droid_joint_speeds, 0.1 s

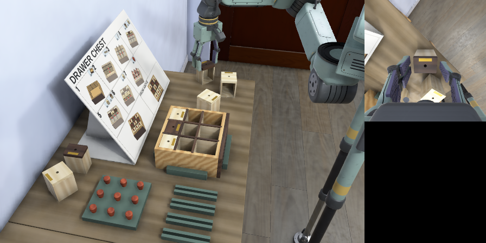R joints 64 107 -72 111 -67 99 -98, 649 -29 81, 0 0 -100, -50 -87 0, 65. Torso joints 580. Base. Camera 211 954 720, 36 -67 -65, -88 -48 0

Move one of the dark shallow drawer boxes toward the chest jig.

[-0.03, 0.01, -0.02, -0.03, 0.02, 0.03, 0.00, 0.65, 0.000, 0.000, 0.000, 0.00]
